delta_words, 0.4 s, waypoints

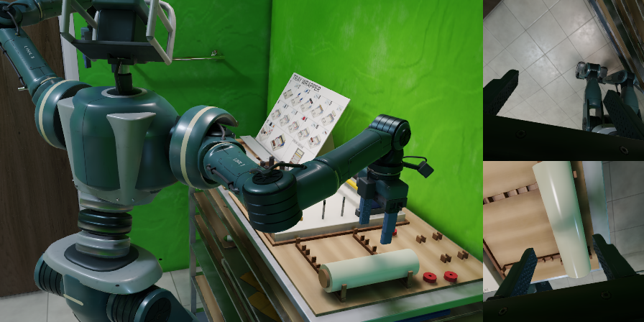R 290 493 875, 0 100 1, 30 1 -95, 72. L -448 312 1569, 0 100 0, 86 0 -51, 110. Base. Camera 640, 1 37 93, 100 -3 0

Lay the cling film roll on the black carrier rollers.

R right 1 down 100 near 5 tipnear 1 ccw 2 L right 0 B500500500
